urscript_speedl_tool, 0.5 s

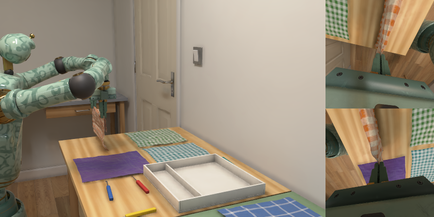R -266 350 1484, 0 100 0, 92 0 39, 2. L -349 348 1683, -1 100 0, -92 -1 -39, 2. Base. Camera 521, 0 21 98, 100 1 0

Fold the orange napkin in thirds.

speedl(in_tool([-0.001, -0.043, 0.029, 0.00, 0.00, 0.00]), a=5) # right
rq_move(245) # right
speedl(in_tool([0.000, 0.044, 0.031, 0.00, 0.00, 0.00]), a=5) # left
rq_move(245) # left
set_base([0.000, 0.000, 0.000])
